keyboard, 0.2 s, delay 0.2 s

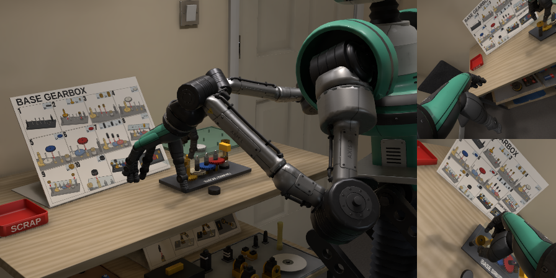R -70 470 1491, 0 100 0, -81 0 59, 22, tips 15 21 124, 15 72 125, 6 44 74, -10 40 66, -22 39 59. L -95 406 1099, 0 100 0, 80 0 -59, 96, tips 15 12 123, 21 -106 124, 4 -106 125, -13 -107 122, -28 -104 102. Base. Camera 580, 0 28 96, 100 0 0

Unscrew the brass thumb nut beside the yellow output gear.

R> f10 w1
